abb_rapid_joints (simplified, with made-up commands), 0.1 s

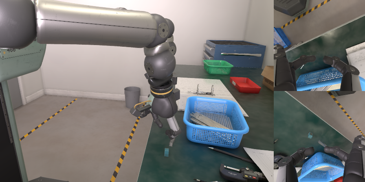R joints 93 23 -97 70 -70 12 9, 658 -81 76, 8 28 -96, -65 74 17, 24, tips 0 -22 129, 23 98 133, 0 19 130, -23 98 133. L joints 97 20 -106 67 -80 11 18, 640 157 64, 0 -1 -100, 49 87 -1, 17, tips 0 19 129, 23 -99 133, 0 -17 131, -23 -100 131. Torso joints 629. Camera 675 -624 387, -18 93 -32, 98 19 1
T_ROB_R: MoveAbsJ [92.7,22.7,-96.8,69.9,-69.7,11.7,9.4], v10, fine, tool0;
T_ROB_R: g_MoveTo 23.6;
T_ROB_R: Set_thumb [0.0,-21.9,128.7];
T_ROB_R: Set_index [23.0,97.9,133.3];
T_ROB_R: Set_middle [0.0,19.4,130.4];
T_ROB_R: Set_ring [-23.0,97.7,133.4];
T_ROB_L: MoveAbsJ [97.0,19.7,-105.6,66.8,-79.8,11.3,17.9], v10, fine, tool0;
T_ROB_L: g_MoveTo 17.5;
T_ROB_L: Set_thumb [0.0,18.6,128.8];
T_ROB_L: Set_index [23.0,-98.6,132.7];
T_ROB_L: Set_middle [0.0,-16.5,130.8];
T_ROB_L: Set_ring [-23.0,-100.0,131.5];
Set_torso [629.0];

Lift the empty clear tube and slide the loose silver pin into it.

T_ROB_R: MoveAbsJ [93.1,18.4,-99.8,65.0,-69.1,14.0,-0.1], v200, fine, tool0;
T_ROB_R: g_MoveTo 24.1;
T_ROB_R: Set_thumb [0.0,-21.7,128.7];
T_ROB_R: Set_index [23.0,103.9,127.2];
T_ROB_R: Set_middle [0.0,19.4,130.6];
T_ROB_R: Set_ring [-23.0,102.0,129.2];
T_ROB_L: g_MoveTo 17.9;
T_ROB_L: Set_thumb [0.0,19.2,129.1];
T_ROB_L: Set_index [23.0,-102.7,128.6];
T_ROB_L: Set_middle [0.0,-16.5,131.5];
T_ROB_L: Set_ring [-23.0,-103.4,128.3];
